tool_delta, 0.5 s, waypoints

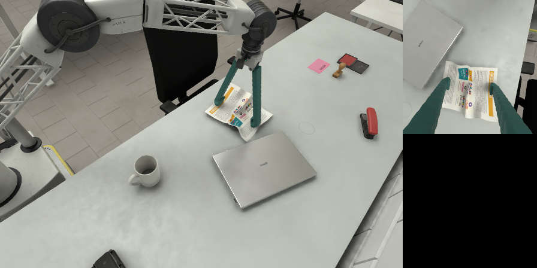R 184 760 711, 0 100 0, -77 0 64, 168. Camera 1535, 3 79 61, 100 -4 0

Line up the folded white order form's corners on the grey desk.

R500501505500500500500
